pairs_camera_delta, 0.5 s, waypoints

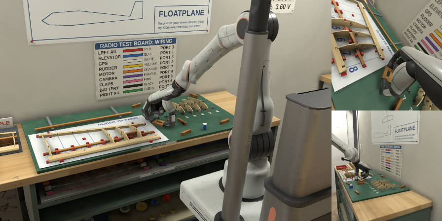R -31 62 1506, -3 92 39, -88 -21 42, 29, tips 23 31 158, 23 101 157, 9 61 96, -14 58 85, -30 58 77. Camera 669, 4 -92 -40

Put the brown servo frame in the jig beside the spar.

position x=-19 y=-30 z=-27 rotation rx=-0.2 ry=+5.2 rz=+2.6 grip=-15 thumb thumb_x=+1 thumb_y=+4 thumb_z=-1 index index_x=+0 index_y=-3 index_z=-1 middle middle_x=+0 middle_y=+1 middle_z=-5 ring ring_x=-1 ring_y=+2 ring_z=-3 little little_x=+0 little_y=+1 little_z=-3
